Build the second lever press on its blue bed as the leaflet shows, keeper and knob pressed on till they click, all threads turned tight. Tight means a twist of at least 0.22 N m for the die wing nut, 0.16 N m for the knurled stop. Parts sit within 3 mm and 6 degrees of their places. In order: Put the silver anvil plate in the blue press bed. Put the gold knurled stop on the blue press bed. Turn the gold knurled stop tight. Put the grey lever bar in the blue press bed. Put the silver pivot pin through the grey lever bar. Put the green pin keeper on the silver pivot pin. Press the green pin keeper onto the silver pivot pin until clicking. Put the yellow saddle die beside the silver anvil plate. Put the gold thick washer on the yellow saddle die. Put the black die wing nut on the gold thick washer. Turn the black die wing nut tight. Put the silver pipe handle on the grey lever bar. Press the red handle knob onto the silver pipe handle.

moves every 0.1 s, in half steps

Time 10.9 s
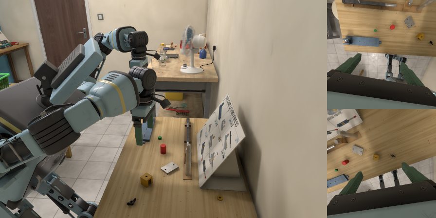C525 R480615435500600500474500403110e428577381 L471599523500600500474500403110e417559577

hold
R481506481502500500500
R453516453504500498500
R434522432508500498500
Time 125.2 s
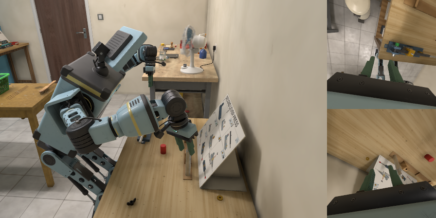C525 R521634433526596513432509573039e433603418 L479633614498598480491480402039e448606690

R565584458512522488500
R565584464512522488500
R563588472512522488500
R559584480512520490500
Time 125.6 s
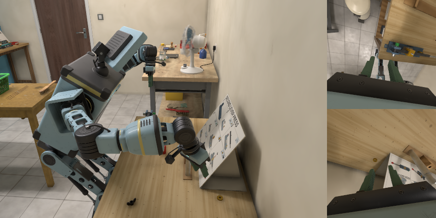C525 R535652426536592517445507583039e437610419 L479633614498598480491480402039e448606690

R554578487512518490500
R550572491512518490500
R546568495512516492500
R540562499510512494500
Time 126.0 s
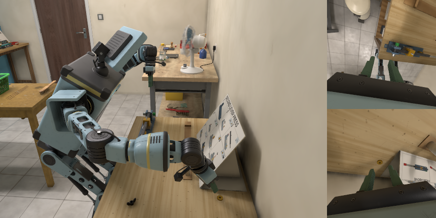C525 R545667424543588520455502589039e443617422 L479633614498598480491480402039e448606690

R534556503508510496500
R528546505506508496500
R516526504
R506508500
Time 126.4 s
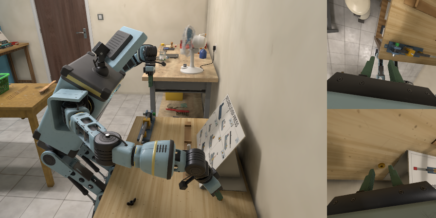C525 R549674424545587521459499591039e448622426 L479633614498598480491480402039e448606690

hold
hold
R508512506
R518524509
R520530511498500500500
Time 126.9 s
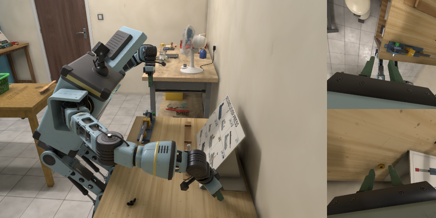C525 R551677425545587521459499591039e450623428 L479633614498598480491480402039e448606690

R516526508
R508516504
hold
hold
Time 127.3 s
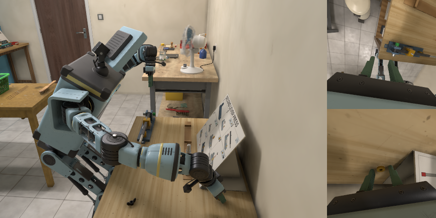C525 R553681426545587520459500591039e453625430 L479633614498598480491480402039e448606690

R500500500500500500479
hold
hold
hold
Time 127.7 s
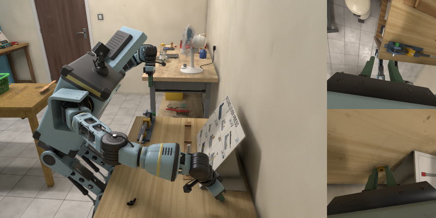C525 R553681426545587520459500591021e453625430 L479633614498598480491480402039e448606690

R498494500
R490468502498492502495
R478436505496482502500
R458410513494470506500
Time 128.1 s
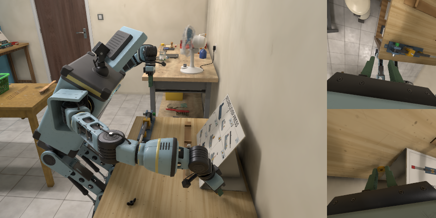C525 R550671427542588522451502587021e451622428 L479633614498598480491480402039e448606690

R443400524492458508500e473444477
R435398532492452508500e473448479
R429400540494450510500e472456483
R427406548496448510500
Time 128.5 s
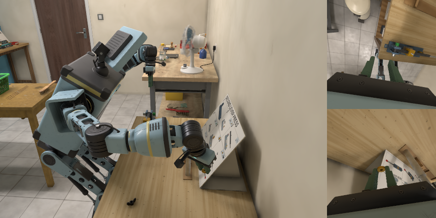C525 R536650434528591529424503565021e444611423 L479633614498598480491480402039e448606690

R428408556498448508500
R426414564500448506500
R426418570500448506500
R426422576502448504500
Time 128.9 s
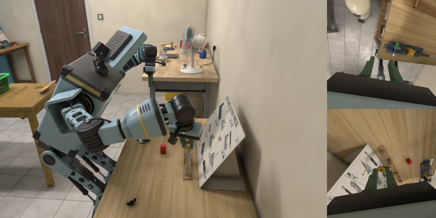C525 R520631448512593536405500532021e440605421 L479633614498598480491480402039e448606690

R426426580504448504500
R424430584506448504500
R426436588508450504500e500476506
R427442594512450504500e504478508
